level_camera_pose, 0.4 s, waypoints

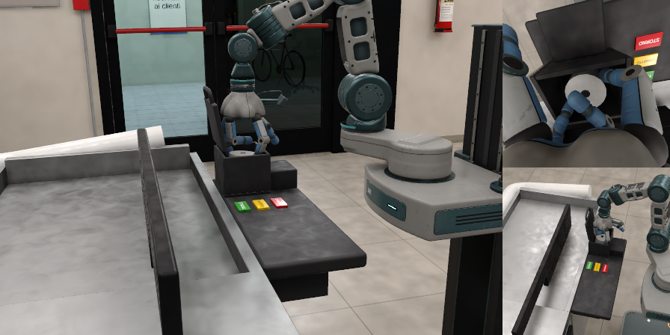R -29 330 1257, -2 100 -3, -67 -4 -74, 85, tips 0 -125 136, 42 0 157, 0 -21 116, -43 0 157. Camera 463, -1 28 96, 100 2 0
R493583564498600497433496426085t500500500i500500500m500500500r500500500

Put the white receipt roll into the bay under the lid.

R493586564497600497433496426085t500499499i483500495m500500501r517500495
